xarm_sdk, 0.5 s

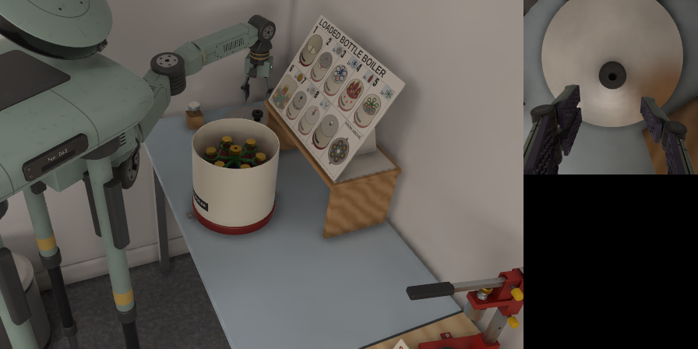R 914 75 870, 0 0 -100, 35 -94 0, 64. Base. Camera -390 -830 1810, 65 43 -63, 59 -81 6
arm.set_servo_cartesian([913.8, 75.2, 870.2, -180.0, 0.1, 20.4])
arm.set_gripper_position(452)
base.move(0.0, 0.0, 0.0)

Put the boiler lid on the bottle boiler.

arm.set_servo_cartesian([927.6, 77.7, 817.5, -180.0, 0.2, 20.3])
arm.set_gripper_position(367)
base.move(-0.1, -0.1, 0.0)
